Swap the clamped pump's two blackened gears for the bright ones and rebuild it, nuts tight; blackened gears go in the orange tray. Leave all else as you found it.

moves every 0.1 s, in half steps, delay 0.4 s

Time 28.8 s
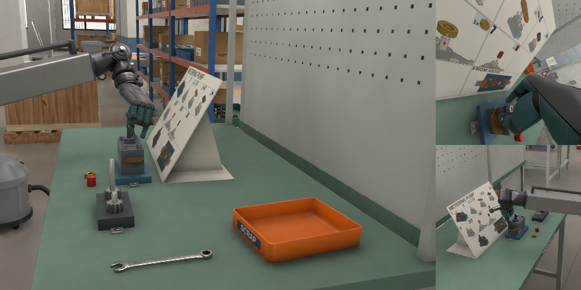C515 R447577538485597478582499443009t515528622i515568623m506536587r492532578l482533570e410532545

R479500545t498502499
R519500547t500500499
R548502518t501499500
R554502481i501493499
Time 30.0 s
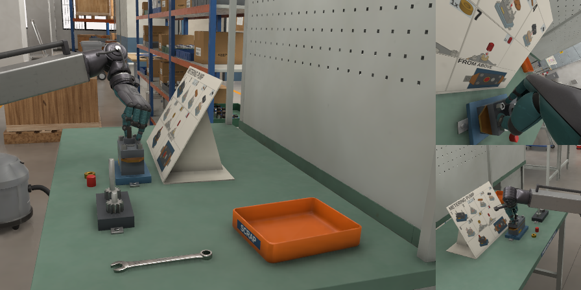C515 R444576532486597479582500443011t517526622i515567623m506536587r492532578l482533570e408532538

R524500450
R485500448i500499500
R453498481i500501500
R448500515i500501500
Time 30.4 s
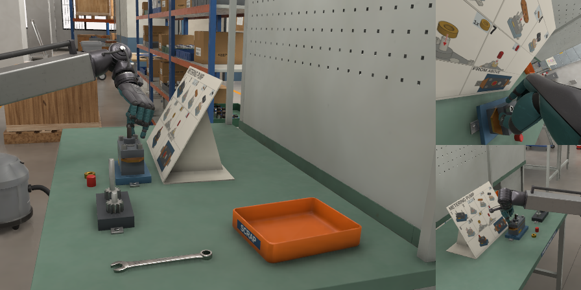C515 R445576539486597478582499443009t514528622i515569623m506536587r492532578l482533570e410532545

R479502545
R514500550
R522500536i501495500
R510500515i501491500
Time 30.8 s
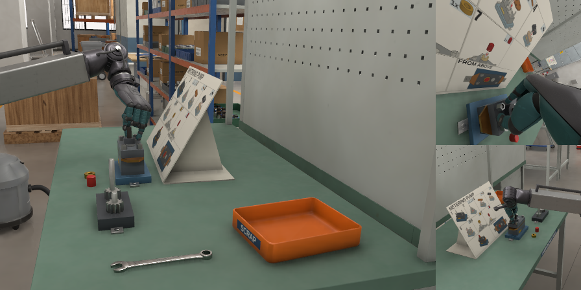C515 R444576532486597479582500443011t516526622i515566623m506536587r492532578l482533570e408532538

hold
Ri500499500
R506500494
R530500480i500501500
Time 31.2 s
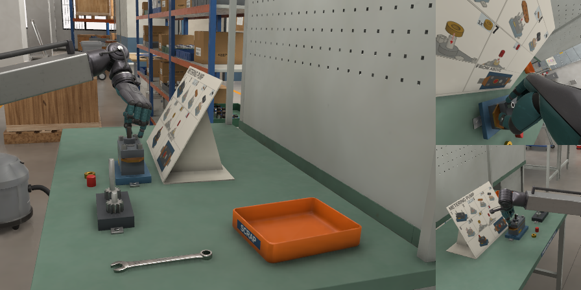C515 R443576540486597478582499443009t515528622i515568623m506536587r492532578l482533570e408532546

R547500462
R522500450
R482500452
R452498482
